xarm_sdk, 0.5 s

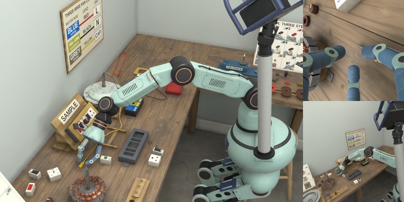R 619 459 822, 22 72 -66, -19 -63 -75, 26, tips 0 -21 146, 18 10 146, -18 11 147. Base. Camera 86 1452 1894, 20 -80 -57, -96 -26 3
arm.set_servo_cartesian([619.5, 459.5, 822.4, -131.0, 0.1, -16.9])
arm.set_gripper_position(153)
arm.move_thumb(0.0, -21.0, 146.3)
arm.move_index(17.7, 10.5, 146.1)
arm.move_middle(-17.8, 10.5, 146.6)
base.move(0.0, 0.0, 0.0)

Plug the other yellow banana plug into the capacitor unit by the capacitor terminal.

arm.set_servo_cartesian([630.8, 450.8, 793.8, -131.0, 0.1, -16.4])
arm.set_gripper_position(154)
arm.move_thumb(0.0, -21.1, 146.3)
arm.move_index(17.8, 10.6, 146.1)
arm.move_middle(-17.9, 10.6, 146.6)
